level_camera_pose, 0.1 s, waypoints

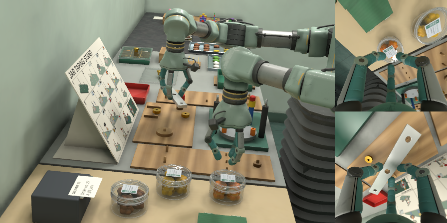R 49 560 1539, 0 100 1, -96 0 -28, 35, tips 0 -29 146, 20 12 146, -20 12 145. L 185 559 1099, 0 100 0, -99 0 12, 28, tips 0 22 147, 19 -11 146, -19 -11 146. Base. Camera 1462, 2 38 93, 100 -6 0
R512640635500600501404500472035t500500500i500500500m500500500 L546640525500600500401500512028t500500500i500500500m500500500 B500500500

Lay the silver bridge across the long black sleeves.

R527630615500600500429500430018t500510497i495494497m505494497 L546640525500600500401500511027t500499500
